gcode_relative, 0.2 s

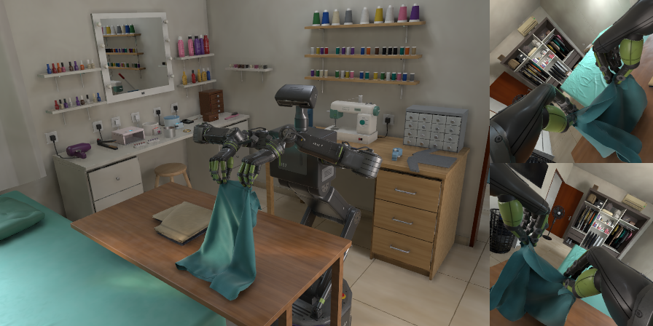R 551 7 1089, 40 30 -87, 88 14 45, 1, tips 17 36 124, 23 52 126, 4 54 124, -12 44 120, -27 49 110. L 559 132 1111, 37 -6 -93, -84 41 -36, 0, tips 13 -43 123, 23 -52 126, 4 -59 124, -13 -49 122, -27 -51 109. Base. Camera 1486 990 1644, -69 -64 -34, -67 74 -5

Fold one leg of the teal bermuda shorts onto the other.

T1 G91 G1 X-13.4 Y1.1 Z-13.9 A-0.3 B0.9 C0.0 S0.0
T2 G91 G1 X-13.2 Y1.6 Z-15.2 A-0.1 B1.0 C0.1 S0.0
